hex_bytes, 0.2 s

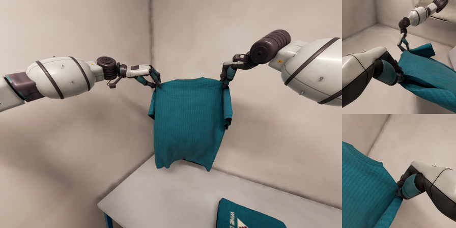R 288 -9 648, -6 82 56, -9 -57 82, 0, tips 21 48 154, 30 63 155, 4 59 153. L -79 -4 665, 59 57 58, -79 55 26, 0, tips 24 -48 154, 31 -67 156, 6 -60 153. Base. Head 17 14. Camera 789, 0 24 97, 100 0 0

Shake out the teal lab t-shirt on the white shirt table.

7C588997F80E7FF801FFF80080080080080080080080080078A8CA95B8048097FBFFF80080080080080080080080080081B8047FE800800
